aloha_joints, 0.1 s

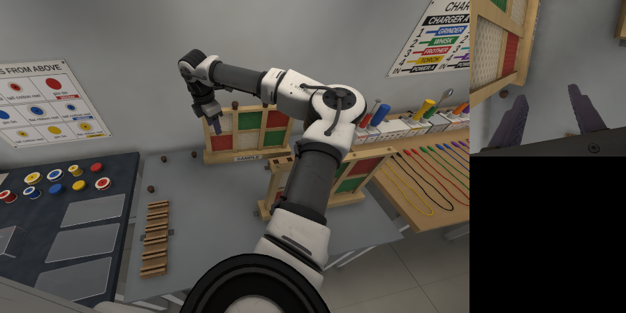R joints 20 105 -91 93 -84 93 -64, 748 219 1020, 13 -12 -98, -69 -73 0, 50. Torso joints 664. Base. Head 14 48. Camera 247 19 1454, 65 16 -74, 24 -97 0
[0.352, 1.838, -1.581, 1.622, -1.467, 1.626, -1.123, 0.45, 0.664, 0.000, 0.000, 0.000, 0.243, 0.837]

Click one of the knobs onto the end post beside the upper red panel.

[0.180, 1.821, -1.628, 1.436, -1.507, 1.621, -1.195, 0.45, 0.664, 0.000, 0.000, 0.000, 0.244, 0.837]
